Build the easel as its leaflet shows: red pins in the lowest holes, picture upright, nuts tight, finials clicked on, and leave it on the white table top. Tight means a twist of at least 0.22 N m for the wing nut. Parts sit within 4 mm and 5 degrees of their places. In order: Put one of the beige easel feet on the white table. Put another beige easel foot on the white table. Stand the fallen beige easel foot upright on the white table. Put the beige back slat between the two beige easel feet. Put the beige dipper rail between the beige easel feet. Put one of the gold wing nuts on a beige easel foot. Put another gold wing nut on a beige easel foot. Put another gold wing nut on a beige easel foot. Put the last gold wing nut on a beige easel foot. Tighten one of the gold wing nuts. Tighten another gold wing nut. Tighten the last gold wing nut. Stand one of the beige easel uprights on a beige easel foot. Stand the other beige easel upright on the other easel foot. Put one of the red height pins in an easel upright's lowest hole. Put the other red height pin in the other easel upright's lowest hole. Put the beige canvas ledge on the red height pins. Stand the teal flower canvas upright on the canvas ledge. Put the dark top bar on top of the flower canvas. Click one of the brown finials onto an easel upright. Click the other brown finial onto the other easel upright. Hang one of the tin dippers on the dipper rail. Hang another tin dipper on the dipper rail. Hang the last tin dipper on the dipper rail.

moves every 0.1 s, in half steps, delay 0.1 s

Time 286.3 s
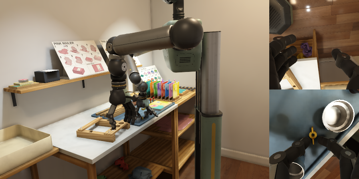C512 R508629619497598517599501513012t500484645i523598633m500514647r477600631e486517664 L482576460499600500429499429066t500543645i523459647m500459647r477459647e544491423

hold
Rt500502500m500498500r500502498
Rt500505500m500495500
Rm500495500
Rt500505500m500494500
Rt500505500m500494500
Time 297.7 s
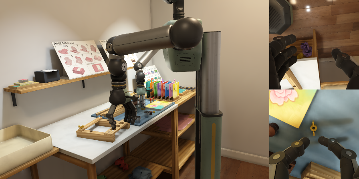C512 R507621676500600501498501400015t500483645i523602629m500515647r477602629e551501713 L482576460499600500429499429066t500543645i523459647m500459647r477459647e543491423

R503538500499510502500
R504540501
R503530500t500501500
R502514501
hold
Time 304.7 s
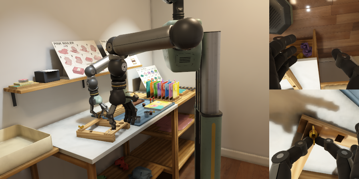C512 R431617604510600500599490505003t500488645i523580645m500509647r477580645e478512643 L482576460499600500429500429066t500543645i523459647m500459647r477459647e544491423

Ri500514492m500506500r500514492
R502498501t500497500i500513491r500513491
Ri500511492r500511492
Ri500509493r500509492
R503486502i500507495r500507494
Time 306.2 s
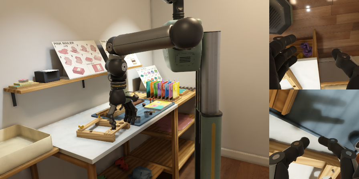C512 R470611624505600507600495499016t500482645i523602629m500515647r477602629e493504680 L482576460499600500429500429066t500543645i523459647m500459647r477459647e544491423

R612504555504506501500e549500558
R613504556506506502500e550498553
R612504555506504502500
R613504556506504502500
R613504556506504502500
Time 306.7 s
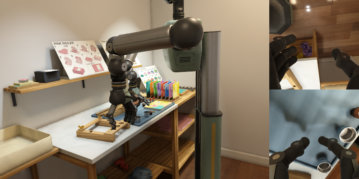C512 R497612637504599511600497495016t500482645i523602629m500515647r477602629e505504692 L482576460499600500429499429066t500543645i523459647m500459647r477459647e544491423

R610506554506504502500
R604508552505504504500
R590514544503504502500
R569526532503504502500e568518527
R543534520e546520512
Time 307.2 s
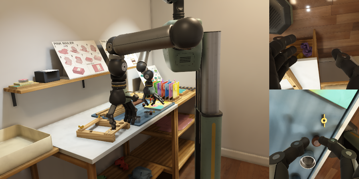C512 R527615652501599516599500490016t500482645i523602629m500515647r477602629e530508707 L482576460499600500429499429066t500543645i523459647m500459647r477459647e544491423

R520532510e525516504
R505520504
R502508501500500500500
hold
hold
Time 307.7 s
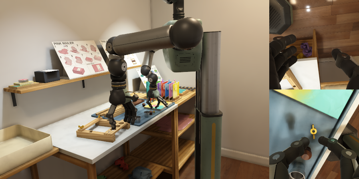C512 R531621654501599517599501489016t500482645i523602629m500515647r477602629e533510707 L482576460499600500429499429066t500543645i523459647m500459647r477459647e543491423

hold
hold
R500500500
hold
R501500498
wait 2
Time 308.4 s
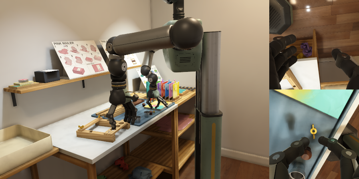C512 R531621654501599517599501489016t500482645i523602629m500515647r477602629e532511707 L482576460499600500429499429066t500543645i523459647m500459647r477459647e543491423

hold
R502520501t500501500m500498499
R499538502500498500500t500504499i500498501m500493498r500499502
R500540500t500501500i500501500m500499500r500501500
R503530500t500503499i500501500m500497499r500500501
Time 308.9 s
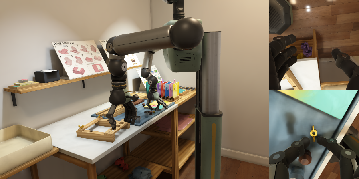C512 R530627654501599517600501490010t500484645i523601630m500512646r477602629e531514706 L482576460499600500429499429066t500543645i523459647m500459647r477459647e543491423

R504516501t500500501i500502499m500503501r500500499
R502504501
Rr500501499
Rt500499500m500501500
Rt500502500m500498500
Rt500505500m500495500
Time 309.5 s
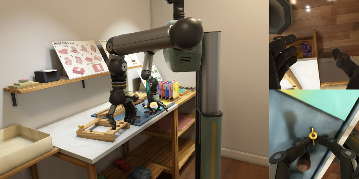C512 R531629654501599517600501490012t500485645i523603629m500514647r477603629e531514706 L482576460499600500429499429066t500543645i523459647m500459647r477459647e543491423

hold
Rt500505500m500495500
Rt500505500m500495500
Rt500506500m500494500
Rt500502499m500496498
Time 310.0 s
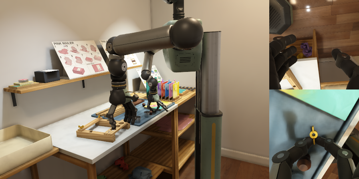C512 R531629654501599517600501490001t500490645i523603629m500508647r477603629e531514706 L482576460499600500429499429066t500543645i523459647m500459647r477459647e543491423

Rt500505497i500498502m500492495r500496503
Rt500508495i500494505m500487493r500494505
Ri500493506m500488494r500494505
Ri500494505m500488495r500494505
Ri500494505r500494505
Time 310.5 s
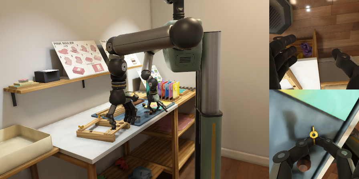C512 R531629654501599517600501490000t500491644i523598633m500507646r477598633e531514706 L482576460499600500429499429066t500543645i523459647m500459647r477459647e543491423

R502494501i500493505r500493505
R500474500r500493504
R500452497r500493504
R496434489500494500500i500496502r500493504
R488428476498484499500i500496502r500493504
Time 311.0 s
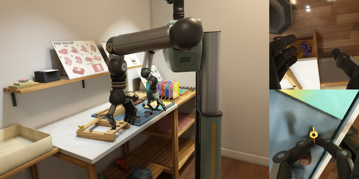C512 R530622654501599516600501491000t500491644i523590639m500507646r477587640e532511707 L482576460499600500429499429066t500543645i523459647m500459647r477459647e543491423

R464448445495464496500i500496503r500493504e419498461
R443474413495444494500i500495503m500488494r500495503
R430486397495432494500i500497502e361516412
R430490394494430495500i500501499e373496406
R433490396492432497500i500501499e396486405
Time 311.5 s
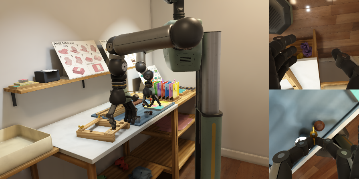C512 R519612636499599512595498530000t500491644i523583643m500507646r477579645e509512694 L482576460499600500429499429066t500543645i523459647m500459647r477459647e543491423

R433488396492432497500e406468403
R435486397494432498500i500498501r500501499e422470408
R434488399493432500500i500497501e444480415
R435490397493432500500e455486423
R430488397493430502500i500497501r500498500e463488424
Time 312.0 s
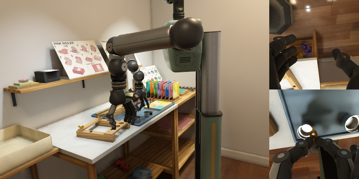C512 R498609605496600504552499585000t500491644i523582643m500507646r477579645e483506664 L482576460499600500429499429066t500543645i523459647m500459647r477459647e544491423

R434488399495432504500i500496502e467486425
R435486397496432505500
R433486396495430506500
R435488397495430506500
R434488402497432508500
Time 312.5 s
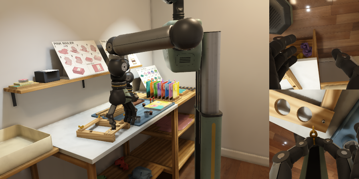C512 R479606576492600496489503599000t500491644i523578645m500507646r477577645e476502642 L482576460499600500429499429066t500543645i523459647m500459647r477459647e544491423

R434486399497432508500e490492424
R435488400497434510500
R442496411497438510500
R455514430498452509500
R470532454498468506500
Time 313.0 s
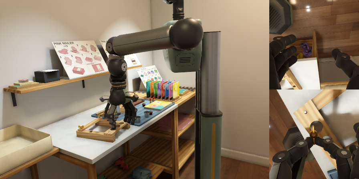C512 R462605549490599489434502575000t500491644i523578645m500507646r477577645e474500621 L482576460499600500429499429066t500543645i523459647m500459647r477459647e544491423

R486536479498482503500
R495530496
R502516501
hold
hold
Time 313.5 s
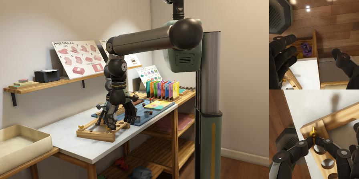C512 R459612544489599487426501567000t500491644i523578645m500507646r477577645e475504617 L482576460499600500429499429066t500543645i523459647m500459647r477459647e544491423

hold
hold
R502498504
hold
hold
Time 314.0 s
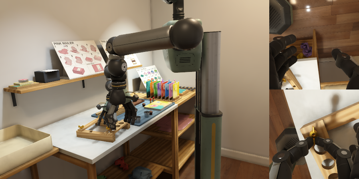C512 R459612544489599487426501568000t500491644i523578645m500507646r477577645e475504618 L482576460499600500429499429066t500543645i523459647m500459647r477459647e544491423

R503498502
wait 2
R503504502504498505500
R504510501508498509500
R506512499508500509500
R504512501507502508500
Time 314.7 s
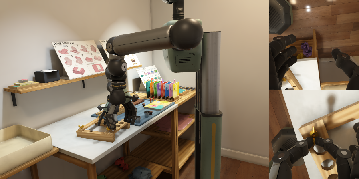C512 R459614544485598491426494567000t500491644i523578645m500507646r477577645e476504614 L482576460499600500429499429066t500543645i523459647m500459647r477459647e544491423

R503512502
R502512501
hold
R503500502
hold
